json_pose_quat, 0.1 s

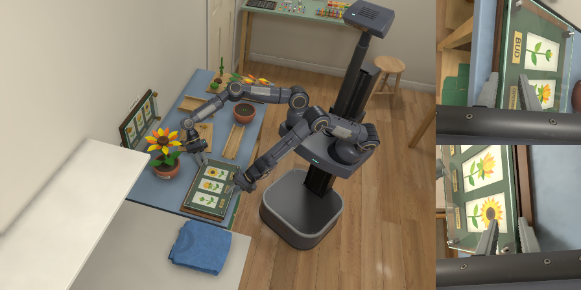R 617 -340 41, 10 67 -74, 40 -71 -58, 28. L 646 -102 41, 60 -29 -75, 40 -70 59, 28. Base. Camera 1337 508 1335, -48 -50 -72, -73 68 2
{"right": {"position": [0.617, -0.340, 0.041], "rotation": [0.341, -0.916, -0.175, -0.120], "gripper": 0.028}, "left": {"position": [0.646, -0.102, 0.041], "rotation": [0.248, 0.886, 0.298, 0.256], "gripper": 0.028}, "base": [0.000, 0.000, 0.000]}

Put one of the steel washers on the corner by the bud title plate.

{"right": {"position": [0.616, -0.343, 0.045]}, "left": {"position": [0.643, -0.101, 0.045]}}
